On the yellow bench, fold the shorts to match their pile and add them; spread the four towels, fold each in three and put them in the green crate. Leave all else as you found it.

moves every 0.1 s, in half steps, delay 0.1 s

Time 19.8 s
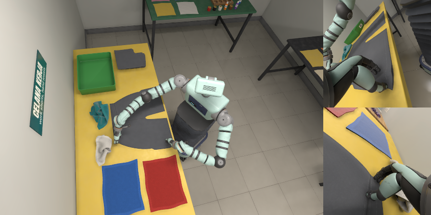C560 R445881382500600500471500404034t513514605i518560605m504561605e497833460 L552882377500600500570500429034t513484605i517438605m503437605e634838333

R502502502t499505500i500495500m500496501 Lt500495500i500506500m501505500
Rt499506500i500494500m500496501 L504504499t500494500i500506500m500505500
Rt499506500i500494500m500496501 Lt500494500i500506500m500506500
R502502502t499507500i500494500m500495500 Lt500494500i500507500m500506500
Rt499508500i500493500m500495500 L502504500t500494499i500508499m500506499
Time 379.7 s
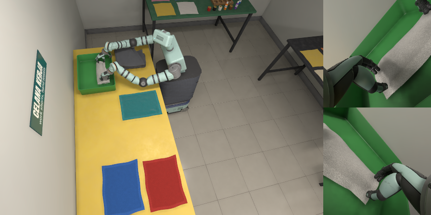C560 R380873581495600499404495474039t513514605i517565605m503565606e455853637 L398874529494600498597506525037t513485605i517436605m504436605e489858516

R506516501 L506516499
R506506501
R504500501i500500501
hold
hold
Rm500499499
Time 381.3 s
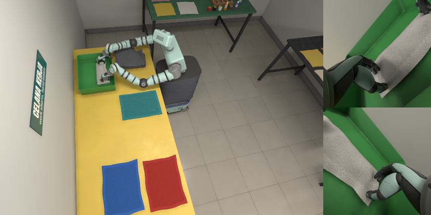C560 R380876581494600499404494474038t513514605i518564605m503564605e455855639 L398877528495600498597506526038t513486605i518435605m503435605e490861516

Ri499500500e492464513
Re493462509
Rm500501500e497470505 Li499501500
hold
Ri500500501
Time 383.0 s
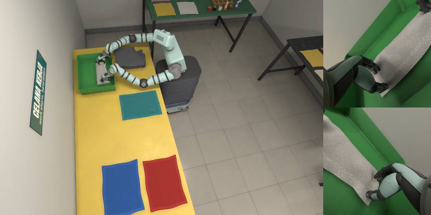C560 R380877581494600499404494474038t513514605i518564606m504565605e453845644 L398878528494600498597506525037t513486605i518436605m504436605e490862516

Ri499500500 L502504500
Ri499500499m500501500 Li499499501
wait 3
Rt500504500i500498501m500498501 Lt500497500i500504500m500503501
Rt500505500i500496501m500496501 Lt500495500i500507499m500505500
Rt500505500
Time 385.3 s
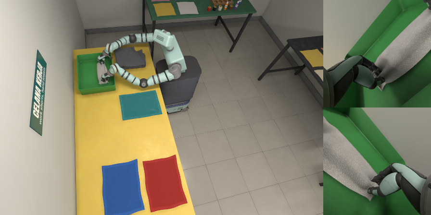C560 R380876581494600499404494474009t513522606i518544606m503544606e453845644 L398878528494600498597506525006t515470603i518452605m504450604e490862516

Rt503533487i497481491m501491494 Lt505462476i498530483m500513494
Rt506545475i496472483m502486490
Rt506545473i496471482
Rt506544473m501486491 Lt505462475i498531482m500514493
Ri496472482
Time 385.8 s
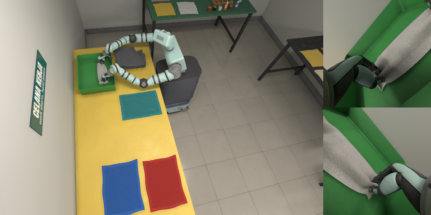C560 R380876581494600499404494474002t513526605i518541605m503541604e453845644 L398878528494600498597506525006t515470603i518452606m505451604e490862516

Rt507544472i496471481m502486491 Lt505461475
Rm501485491 Li497531482m497513494
hold
Rt507545472
hold
Rm501485491
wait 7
R500496500 L502498500500500500500
R500490500498500502500 L500490500498500502500
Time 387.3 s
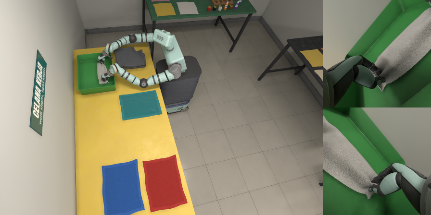C560 R380876581494600499404494474002t513526605i518541605m504540605e453845644 L398878528494600498596506525005t515471604i518453606m508453604e490861516

R500480500497500505500 L498478500498498502500t504459474
R500470502497500505500 L498468498501498504500i497531481
R502466502499500504500 L498462498501500504500m496513494
R502466502499500506500 L498462498499500504500
R500466500499500508500i495471480 L496464499497500507500i497532481
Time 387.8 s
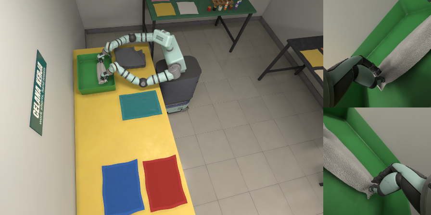C560 R379871581491600497404491474001t513527605i518541605m504540605e453843645 L396872528491600498596509526004t515470604i518453606m506453604e489859516

R498466498497500509500 L494464499497500509500t505459474i497533481m502512494
R496466499497502509500 L493466497497500509500t505459473
R496468499497502509500 L493466497497500509500
R494468499497500507500 L491466497499500508500t504458473i496533480
R494468499499500506500m501484490 L491466497499500506500
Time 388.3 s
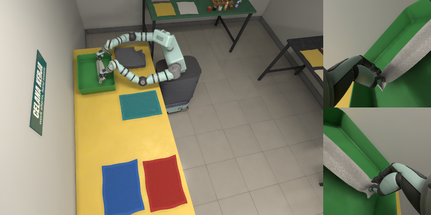C560 R377862580483599496405483475001t513527605i518541605m504541605e453840645 L393863527484599495595517526003t516470604i519453607m508456604e488854516

R494468499499500506500 L491466497497500507500
R494468499499500506500 L491468497497498507500
R494468499499500508500t506545472 L491466497499498506500
R494468499497500507500 L491468497499500506500
R496472499497500505500 L493472497499500506500m497512493
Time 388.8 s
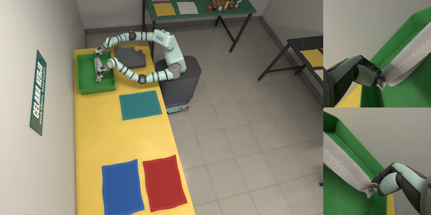C560 R374854580478597494406477475001t513527605i518541605m504541605e453836643 L389854526479597494594522526003t516470604i519453607m507455604e486848517

R500480498499500504500 L498480498499500504500
R502488500 L500488500m498513493
Li496534480
hold
Lt505458472
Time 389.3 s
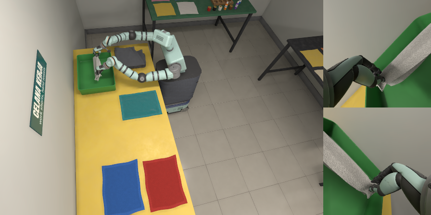C560 R373850579475597493407474475001t513527605i518541605m504541606e453835643 L387850526476597493593525525002t515469604i518453607m502456604e486845518

Li496534479
hold
hold
L506498499
hold
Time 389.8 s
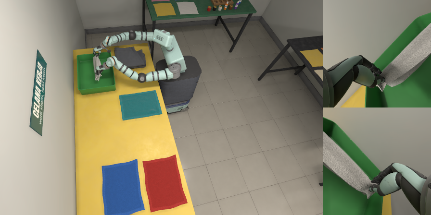C560 R373850579475597493407474475001t513527605i518541605m504541606e453835643 L387850526476597493593525525002t515470604i518453607m502456604e486845518

hold
hold
hold
hold
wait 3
R498500498500500502500 L500500500500500502500
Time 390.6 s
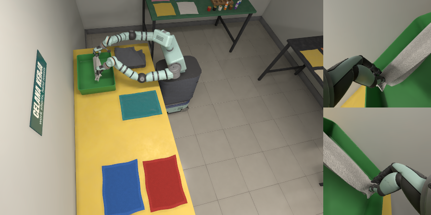C560 R373850579475597493407474475001t513527605i518541605m504541606e453835643 L388850526476597493593525525002t515470604i518453607m502456604e486845518

R491504497499500506500 L494502499499500506500
R485506496498500511500 L487506496498500511500
R483510495498500512500 L483510495498500512500
R483514495496500513500 L483512495496500515500
R485518496496500515500 L485514494496500515500
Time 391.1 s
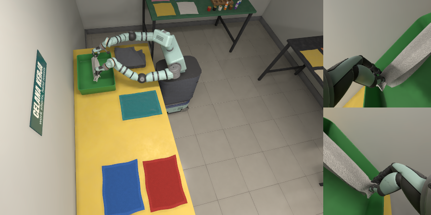C560 R369852578469595492408468475001t513527605i518541605m504541606e453836641 L384852525469595492592532525002t515469604i518453607m502456604e486846518

R491522497498500512500 L491518497498500511500
R498522498 L498522498499500506500
R500524500 L500524498500500502500
R500524500500500498500 L500526498502500498500
R502526500499500496500 L502526502501500496500
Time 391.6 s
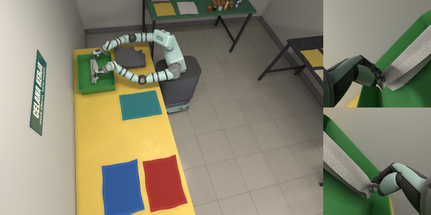C560 R366859577462592490411461476001t513528605i518541605m504541606e453841642 L380859524462592490589539524002t515469604i518453607m502456604e487850517

R504524501501500494500 L507524503501500494500
R513520504502500489500e501498492 L514520502502500489500
R521516507504500487500e502498498 L521516503504500487500
R526510508504500489500 L525512506504500487500
R528510508502500489500 L530510507504500489500
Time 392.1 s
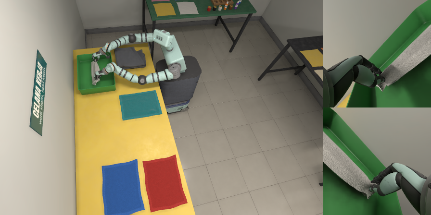C560 R367866578470595492408469475001t513527605i518541605m504541606e453842642 L382866524470595492592531525002t515469604i518453607m502456604e487852518

R527510506502500488500 L530508507504500487500
R527508506504500485500 L527508506504500485500
R528506508505500483500 L527508506504500485500
R530506507505500483500 L530506507503500483500
R530506507504500485500 L530506507503500483500
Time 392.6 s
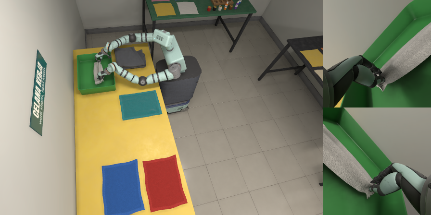C560 R374870580482598495405482474001t513527605i518540605m504540605e453843644 L389870526482598496595519525001t515469604i518454607m502457604e488855517

R528506508504500485500 L528504508504500485500e498494500
R523502506504500487500 L523502506504500487500
R517500503503500491500i495472481 L519500503503498491500
R511498502
L506498501500500498500
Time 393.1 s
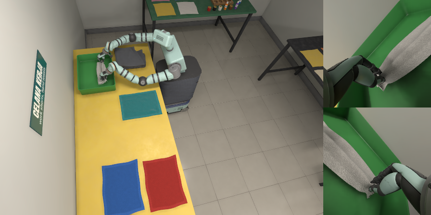C560 R381872581494600499404494474001t513527605i518540605m504540605e453843645 L396871528494600499596506526001t515470604i518454607m502457603e488856517

hold
R504496499500500498500
hold
R502496502
Lt504458473
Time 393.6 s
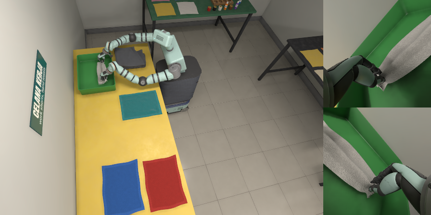C560 R381872581495600499404495474001t513527605i518540605m504540605e453843645 L396872528495600499596505526001t515470604i518454607m502457603e488856517

Rt505540479i496479487m501492494 Lt503464481i497526486m502506497
Rt501510499i500506502m499516503 L504496499t499494499i499499500m501485504
Rt500474501i500539502m500538503 Lt497530501i500467500m499461503
Rt500462498i500543500m500542501 Lt497541499i500459498m501457501
Rt500459495i498539496m502536497 Lt498545495i499459494m501466498
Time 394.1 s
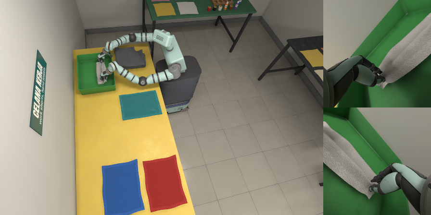C560 R381872582495600499404495474014t513526606i519551608m501554608e453843645 L396872528495600499596505526015t515472606i518446608m503443607e488856517

Rt500478496i499523495 Lt500523496i499480496m501484497
Ri500512497 Lt500508498i500495499
Rt500499500 Lm500499499
Ri500502499 Lt500499501
hold
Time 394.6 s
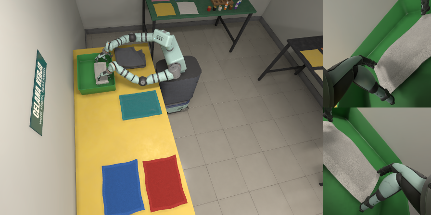C560 R381872582495600499404495474081t513489603i518589604m503590605e453843645 L396872528495600499596505526080t513511603i518410604m503410605e488856517

hold
hold
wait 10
R502496500
hold
R504496499
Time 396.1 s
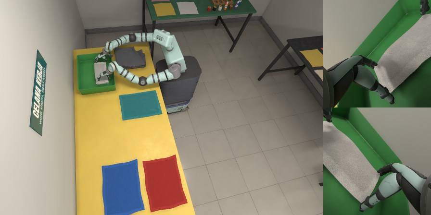C560 R381872582495600499404495474081t513489603i518590604m503590605e453843645 L396872528495600499596505526080t513511603i518412605m503410605e488856517

hold
Rt500501500i500498501m500499500 Lt500498501i500501500m500502500
R504488501t500506501i500489501m500493500 L504488499t500492501i500506500m500507500
R504474501t500511501i500484501m500488500 L504474499t500487501i500511500m500512500
R506456499t500515501m500488500 L506456497502500498500t500488500m500513500
R510442500502502500500t499514500i500489500m500488500 L508442497t500489500i500510500m500513501
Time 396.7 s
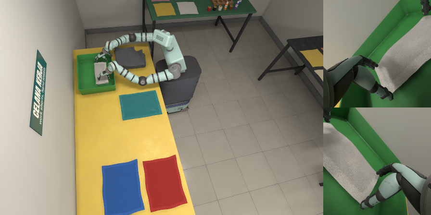C560 R381869581495600499404495474074t513494604i518579605m503584605e453842645 L396869528495600499596505526072t513503605i518420606m503416605e488855517

R518436501502502498500t499512500i500494500m500488500 L516436499502500498500t500496500i500501500m500505501
R528438499499500496500t500506500i500495500m500495500 L526438500499500496500t500486500i500510500m500504500
R538448500501500496500t500504500m500495500 L538448500499500496500t500497500i500502500m500502500
R549456500501500496500t501506500i500496500m500499500 L549456502501500496500t500497500i500504500m500505500
R549466500t501517498i500489499m500495499e500482514 L549466502t500490498i500507499m500505499
